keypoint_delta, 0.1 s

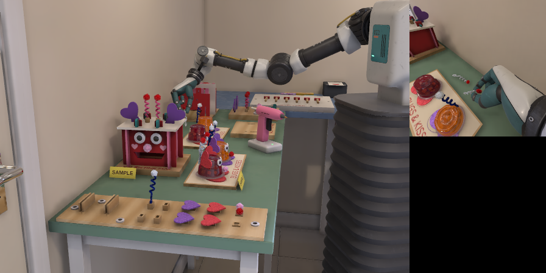R -79 351 1647, 13 87 -48, -97 1 -24, 0, tips 16 36 124, 17 54 125, 6 45 63, -11 43 56, -22 42 51. Base. Camera 434, 0 27 96, 100 0 0

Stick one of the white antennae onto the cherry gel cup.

R495519508t502504499i501494498m500500500r500500500l500500500 B500500500
